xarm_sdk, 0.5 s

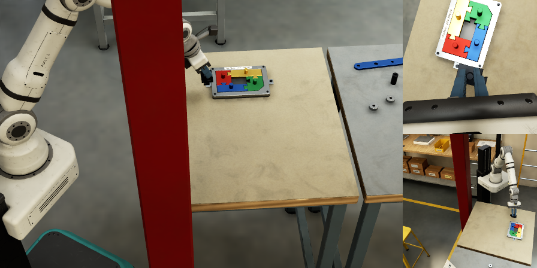R 592 -289 99, 34 -23 -91, -58 -81 -1, 12. Base. Camera -724 -1061 1517, 57 35 -75, 50 -86 -2
arm.set_servo_cartesian([591.8, -289.3, 98.6, -179.5, -24.4, -35.7])
arm.set_gripper_position(95)
base.move(0.0, 0.0, 0.0)

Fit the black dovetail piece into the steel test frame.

arm.set_servo_cartesian([615.5, -307.4, 101.5, -179.7, -24.8, -12.9])
arm.set_gripper_position(0)
